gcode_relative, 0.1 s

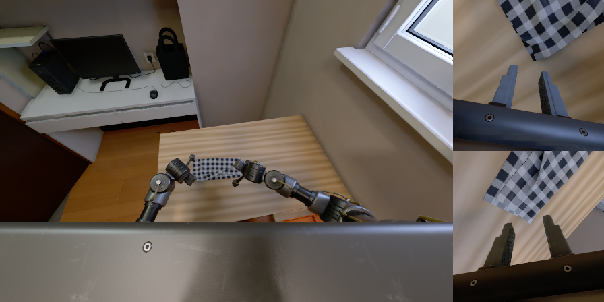R 480 -70 102, 53 22 -82, 37 81 46, 40. L 427 201 82, 24 2 -97, -62 -76 -17, 30. Base. Head 0 58. Camera 119 0 844, 53 0 -85, 0 -100 0

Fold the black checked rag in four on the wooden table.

G4 P0
